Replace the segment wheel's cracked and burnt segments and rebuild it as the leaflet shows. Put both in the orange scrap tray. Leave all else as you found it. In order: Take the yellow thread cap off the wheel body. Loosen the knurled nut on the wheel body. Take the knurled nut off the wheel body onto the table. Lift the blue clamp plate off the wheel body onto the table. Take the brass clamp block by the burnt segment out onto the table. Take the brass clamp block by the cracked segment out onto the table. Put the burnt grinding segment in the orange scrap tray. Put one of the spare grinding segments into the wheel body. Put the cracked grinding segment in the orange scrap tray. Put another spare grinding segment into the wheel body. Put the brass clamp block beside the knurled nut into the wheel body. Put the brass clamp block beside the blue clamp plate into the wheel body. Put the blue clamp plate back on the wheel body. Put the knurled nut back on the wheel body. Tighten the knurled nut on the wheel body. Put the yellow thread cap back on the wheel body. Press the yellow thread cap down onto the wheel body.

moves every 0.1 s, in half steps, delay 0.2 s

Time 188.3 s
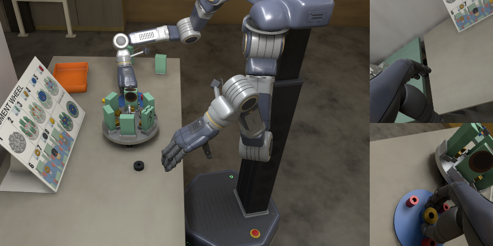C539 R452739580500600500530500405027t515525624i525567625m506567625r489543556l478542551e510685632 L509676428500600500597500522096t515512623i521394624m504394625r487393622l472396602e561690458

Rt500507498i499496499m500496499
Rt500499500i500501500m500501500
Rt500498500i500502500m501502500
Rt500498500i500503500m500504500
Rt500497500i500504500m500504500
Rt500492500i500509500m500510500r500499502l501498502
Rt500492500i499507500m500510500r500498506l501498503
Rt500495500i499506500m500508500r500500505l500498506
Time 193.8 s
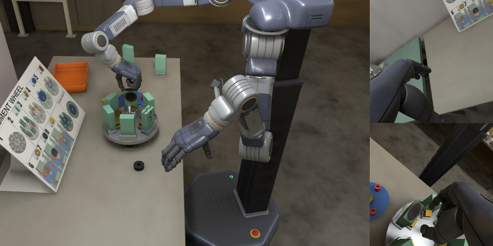C539 R456702542493600507598506518020t515522624i515571626m506543575r490540566l479539559e463639598 L509676428500600500597500522096t515512623i521394624m504394625r487393622l472396602e561690458

R502566502e509526488
R501560504e508524490
R503546505
R503530503
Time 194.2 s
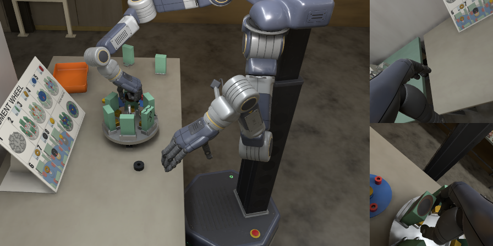C539 R455716543493600507598506517020t515522624i515571626m506543575r490540566l479539559e465646596 L509676428500600500597500522096t515512623i521394624m504394625r487393622l472396602e561690458

R502514502
R502504502
hold
hold
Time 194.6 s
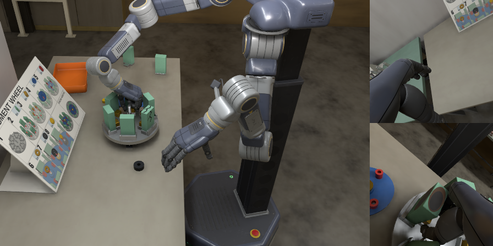C539 R456724543493600507598506517020t515522624i515571626m506543575r490540566l479539559e466649595 L509676428500600500597500522096t515512623i521394624m504394625r487393622l472396602e561690458

hold
hold
R502498502
R502496502
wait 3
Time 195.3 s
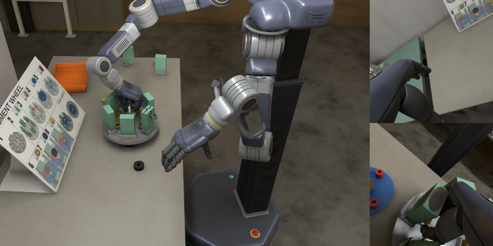C539 R456723543493600507598506517020t515522624i515571626m506543575r490540566l479539559e466649595 L509676428500600500597500522096t515512623i521394624m504394625r487393622l472396602e561690458

Rt500505500i500495500
hold
Ri500494500
Rt500504500i500494500
Ri500494500
Rt500504500i500499499
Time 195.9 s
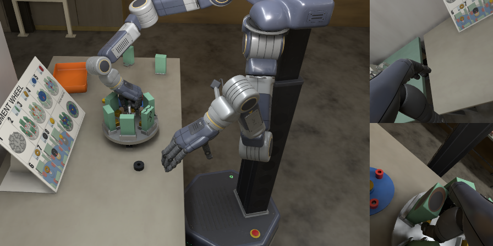C539 R456723543493600507598506517013t515527624i515567626m506543575r490540566l479539559e466649595 L509676428500600500597500522096t515512623i521394624m504394625r487393622l472396602e561690458

Rt500505499i501493498m500500499
Rt501511497i502487496m500500497r500500497l500500498
Ri502486496l501500497
Rt500506498i501492498m500500497r500500497
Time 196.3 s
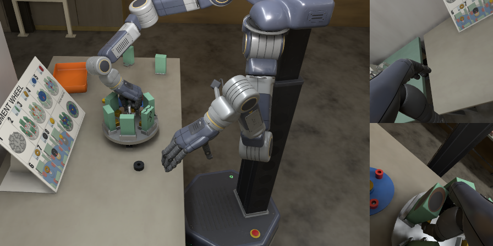C539 R456723543493600507598506517011t515529625i515565626m506544575r490540566l479539559e466649595 L509676428500600500597500522096t515512623i521394624m504394625r487393622l472396602e561690458

R502490502m500500497r500500497l501501497
R502476502m500500497
R502452500m500500497r500500497l500500498
R500428500m500500497r500501497l500500498e490466510
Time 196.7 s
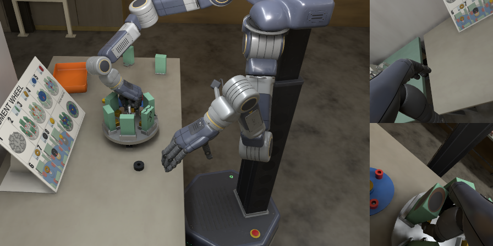C539 R456723543493600507598506517010t515529624i515564625m506544571r490540562l479539556e466649595 L509676428500600500597500522096t515512623i521394624m504394625r487393622l472396602e561690458

R502414500t501509498i501491498m500500497l500500498e489456514
R502408502t502511497i502489497m500500497r500501498l500501498e490460510
R499420514500508500500t502512497i502488496m500500497r500501498e493470521
R495446534498522500500t502514496i502486495l500501499e499478545
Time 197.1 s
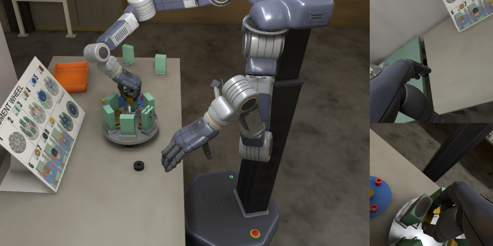C539 R456709543493600507598506517010t515528624i515563625m507544567r490541559l479540553e464642598 L509676428500600500597500522096t515512623i521394624m504394625r487393622l472396602e561690458

R489474559498536500500t502516496i502485495m500501498l500501499e507494571
R484500585500550498500t502517495i502484495r500501499e521510594
R481520598500558498500l500501499e533520603
R481530598500560500500t502516495e542526599
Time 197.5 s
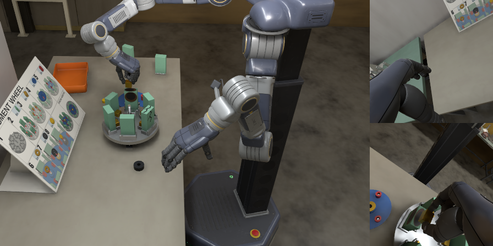C539 R454696550493600507600506502010t515529624i516563625m507544564r490542557l478541552e464638609 L509676428500600500597500522096t515512623i521394624m504394625r487393622l472396602e561690458

R482534594500558500500e550524592
R482538592500558500500e552524581
R482540592502558500500e556524571
R482542592502556500500e558526562
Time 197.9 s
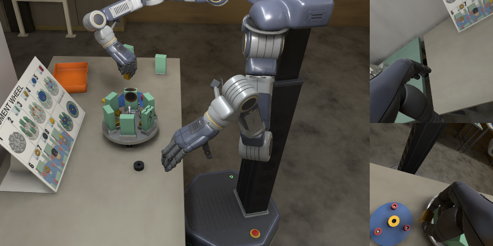C539 R449702571498600509590506458010t515529624i515563625m507545563r490542556l478542551e473643631 L509676428500600500597500522096t515512623i521394624m504394625r487393622l472396602e561690458

R483546588500554502500e556526553
R482552584500552502500e554526542
R483558580502550500500e547528529
R486566573500544500500e541532517
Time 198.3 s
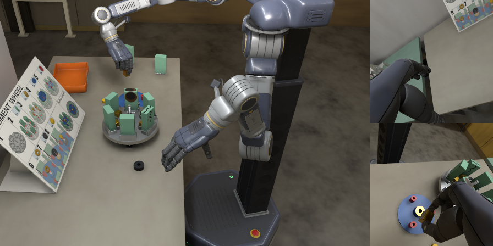C539 R445712591502600509564506423010t515529624i515563625m507545563r490542556l478542551e486648646 L509676428500600500597500522096t515512623i521394624m504394625r487393622l472396602e561690458

R490572555500534500500e528534504
R495574532502520500500e512532490
R499562514502508502500e501526486
R501540504
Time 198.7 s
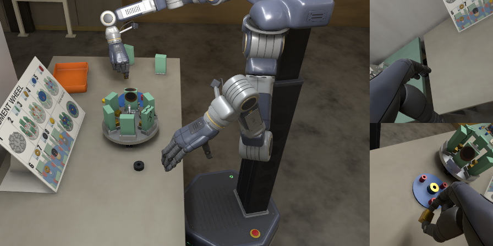C539 R442727607506600508534506406010t515529624i515563625m507545563r490542556l478542551e495656650 L509676428500600500597500522096t515512623i521394624m504394625r487393622l472396602e561690458

R502518500
R502504498
hold
hold
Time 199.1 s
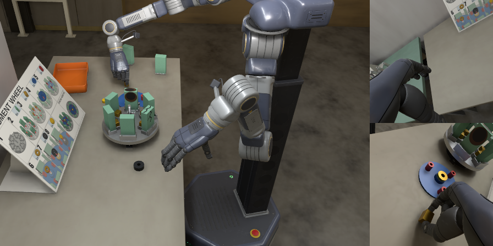C539 R441737609505599508531506405010t515529624i515563625m507545563r490542556l478542551e496660648 L508676428500600500597500522096t515512623i521394624m504394625r487393622l472396602e561690458

hold
hold
hold
R500498498
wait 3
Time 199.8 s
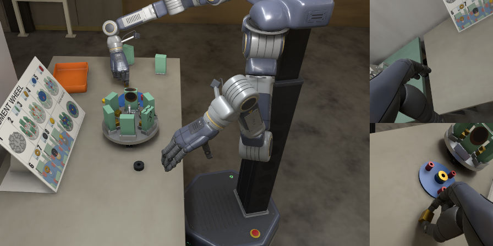C539 R441738609505600509531507405010t515529624i515563625m507545563r490542556l478542551e496660648 L509676428500600500597500522096t515512623i521394624m504394625r487393622l472396602e561690458

Rt501508498i501492498
Rt500501500i500499500
Rt500498500i500501500
Rt500497500i500502500
Rt500497500i500503500
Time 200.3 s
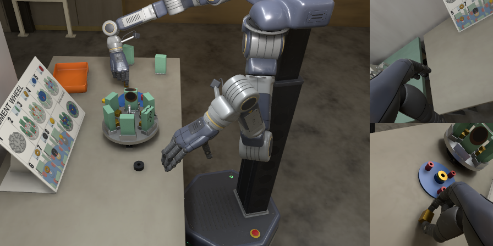C539 R441738609505600509531507405012t515528624i515564626m507545563r490542556l478542551e496660648 L509676428500600500597500522096t515512623i521394624m504394625r487393622l472396602e561690458

Rt500494500i500507500m500500502r500499502l500499501
Rt500496500m500500504r500499504l501497503
Rt500497500m500500506l500499504
Rm500500506r500499506l500499503
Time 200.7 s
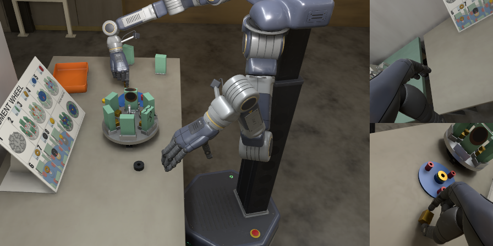C539 R441737609505600509531507405019t515523624i515570626m507545564r490542557l478541551e496660648 L509676428500600500597500522096t515512623i521394624m504394625r487393622l472396602e561690458

Rm500500506l500501504
Rm500500502r500499505l501499504
Rm500500502r500500502l501499504
R502486500r500500502
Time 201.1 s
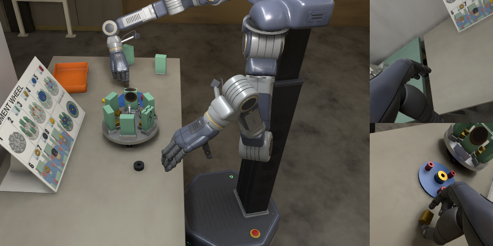C539 R441738609505600509531507405022t515522624i515572626m507545572r490540564l478540556e496660648 L509676428500600500597500522096t515512623i521394624m504394625r487393622l472396602e561690458

R502462500m500499503
R506436491500504500500m500499501
R510416473500508500500m500499501e509468524
R516412452500510500500e507464524
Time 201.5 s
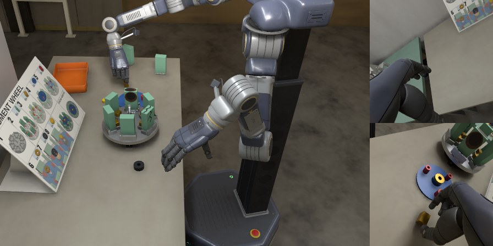C539 R441732608505599509531507405022t515522624i515572626m507544574r490540566l479539559e496659649 L508676428500600500597500522096t515512623i521394624m504394625r487393622l472396602e561690458

R523422431500514500500
R526436418498518500500
R528446410498520500500e496492501
R530454406498522500500e488490497
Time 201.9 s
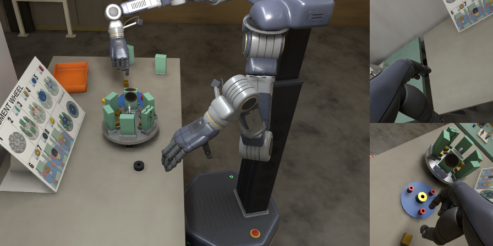C539 R445714596506599508522507403021t515522624i515572626m507543574r490540566l479539560e498652654 L509676428500600500597500522096t515512623i521394624m504394625r487393622l472396602e561690458

R533460405498522500500e483492492
R531464402500522500500e475494484
R532468400500522500500e468492479
R532470400498524500500e463492474
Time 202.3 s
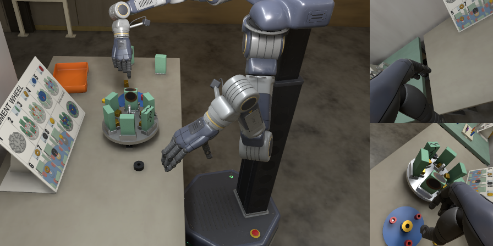C539 R452704575507600507505507400021t515522624i515572626m507543574r490540566l479539560e496650654 L509676428500600500597500522096t515512623i521394624m504394625r487393622l472396602e561690458

R532474400498524500500e456490466
R534476399498522500500e448488456
R534478399498524500500
R534484399500524500500
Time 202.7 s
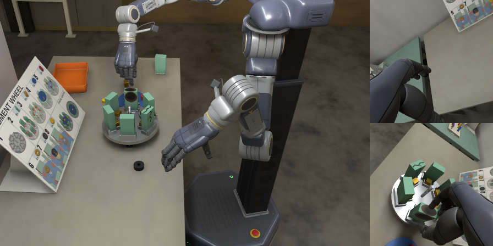C539 R458698552508600506488507401021t515522624i515572626m507543574r490540566l479539560e488648648 L509676428500600500597500522096t515512623i521394624m504394625r487393622l472396602e561690459

R534490399500524502500
R529504412498520502500e458504428
R522524437498514500500e475512444
R513526466498510500500
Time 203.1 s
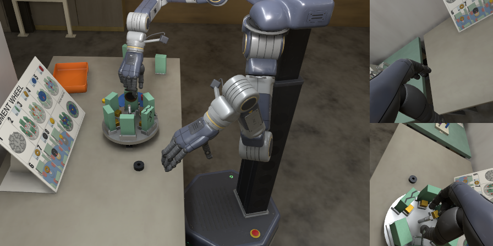C539 R466695530508600504471506404021t515522624i515572626m507543574r490540566l479539560e475646633 L509676428500600500597500522096t515512623i521394624m504394625r487393622l472396602e561690458

R506512489
R502502500
hold
hold
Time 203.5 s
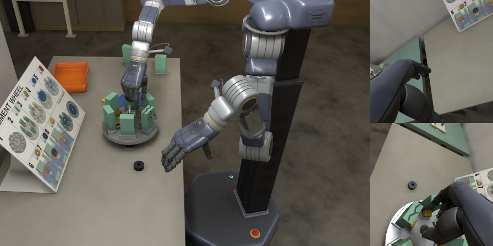C539 R468700522509600503465506406021t515522624i515572626m507543574r490540566l479539560e472649624 L509676428500600500597500522096t515512623i521394624m504394625r487393622l472396602e561690458

hold
hold
R501500504
hold
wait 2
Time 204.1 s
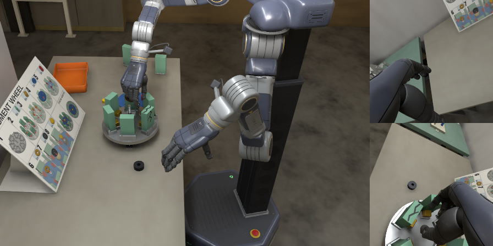C539 R468700523509600503465506406021t515522624i515572626m507543574r490540566l479539560e472649625 L509676428500600500597500522096t515512623i521394624m504394625r487393622l472396602e561690458

R504522501
R504546501
R504560501
R502566500e511528496
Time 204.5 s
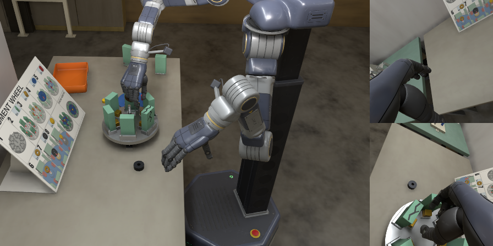C539 R468702523509600503466506406021t515522624i515572626m507543574r490540566l479539560e473650625 L509676428500600500597500522096t515512623i521394624m504394625r487393622l472396602e561690458

R502566502
R503560503
R504546501
R504530501
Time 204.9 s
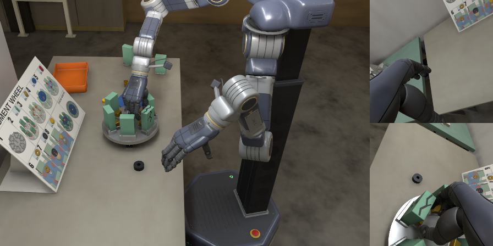C539 R468716523509600503466506406021t515522624i515572626m507543574r490540566l479539560e475657624 L509676428500600500597500522096t515512623i521394624m504394625r487393622l472396602e561690458

R502514500
hold
R502500502
hold
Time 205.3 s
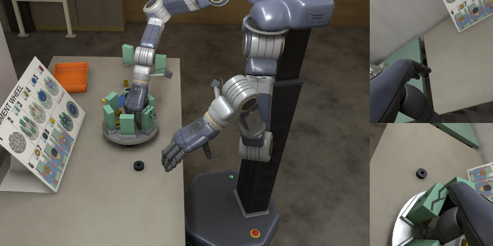C539 R468724522509600503466506406021t515522624i515572626m507543574r490540566l479539560e477661623 L509676428500600500597500522096t515512623i521394624m504394625r487393622l472396602e561690458

Rt500504500i500494499
hold
Rt500504500i500494500
Rt500503500i500496500
Rt500503500i500501500
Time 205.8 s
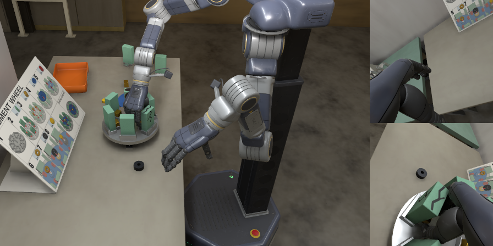C539 R468724523509600503466506406015t515525624i515567625m507543574r490540566l479539560e477661624 L509676428500600500597500522096t515512623i521394624m504394625r487393622l472396602e561690458

Rt500503500
Rt500504500i500502500
Rt500504500
Rt500501500i500499500
Rt501504499i501494499m500500499r500500498l500500499
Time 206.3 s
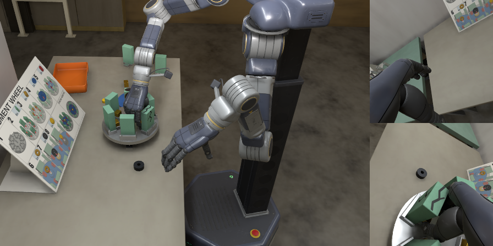C539 R468724523509600503466506406012t515529624i515568625m507543574r490540566l479539560e477661624 L509676428500600500597500522096t515512623i521394624m504394625r487393622l472396602e561690458

R502496500t501506498i501492498m500500497r500500497l501500497
R502482502
R500464502t500507498m500500497r500500497l501500497
R500438502i500493499m500500497r500500497e483468503
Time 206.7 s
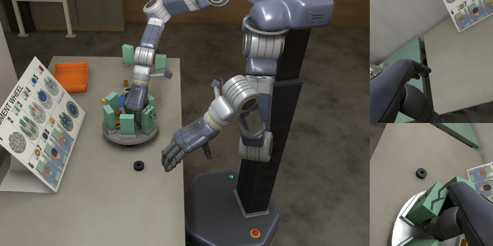C539 R468723523509600503466506406009t515530624i516566625m507543572r490540564l479539558e477661624 L509676428500600500597500522096t515512623i521394624m504394625r487393622l472396602e561690458

R502418502t501508498m500500497l500500498e479456504
R502410500t501509498i501490498m500500497r500500497l500500498e479454502
R505412497t501511497i502489497m500500497l500500498e480458496
R515434479500506500500t501513496i502487496m500500497r499500497l500501498e479472475
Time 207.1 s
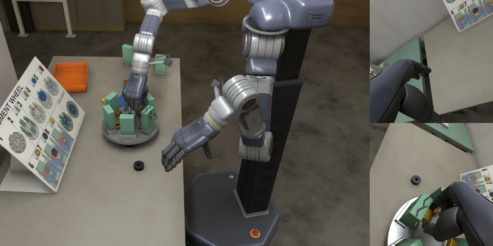C539 R468709523509600503465505406009t515531624i515566625m507543568r491540561l479539555e474654625 L509676428500600500597500522096t515512623i521394624m504394625r487393622l472396602e561690458

R528462457500516500500t501514496i502486496m500500497r499501498e476488450
R541488435500524500500t502516495i502485495r500501498l500501499e476504419
R550508421500530500500m500501498l500501499e483520400
R552532419500530500500r500501499l500501499e494530394
